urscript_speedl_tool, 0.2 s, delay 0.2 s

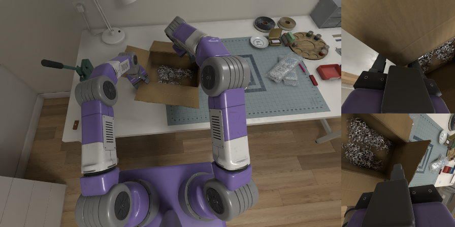R 91 626 631, 30 87 39, 75 -47 46, 0. L -158 813 578, 14 98 10, 79 -18 59, 58. Camera 906, 0 90 44, 100 0 0

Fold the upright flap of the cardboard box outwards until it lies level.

speedl(in_tool([-0.013, 0.005, 0.051, 0.00, 0.00, 0.00]), a=5) # right
rq_move(255) # right
speedl(in_tool([0.000, 0.000, 0.002, 0.00, 0.00, 0.00]), a=5) # left
rq_move(114) # left
